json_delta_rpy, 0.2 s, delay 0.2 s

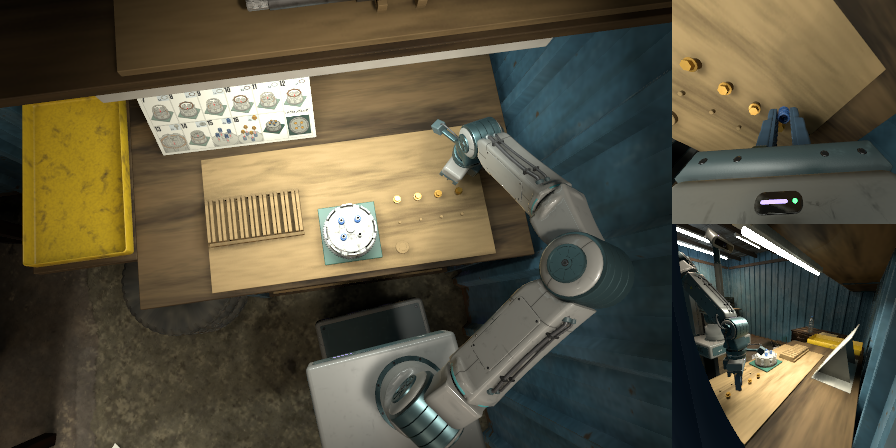R 544 -243 80, 0 -1 -100, 64 -77 1, 15. Base. Camera 284 122 1128, 18 -5 -98, -23 -97 0

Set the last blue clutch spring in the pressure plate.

{"arm": {"position": {"x": -15.1, "y": 42.0, "z": 12.5}, "grip": 0.11}}
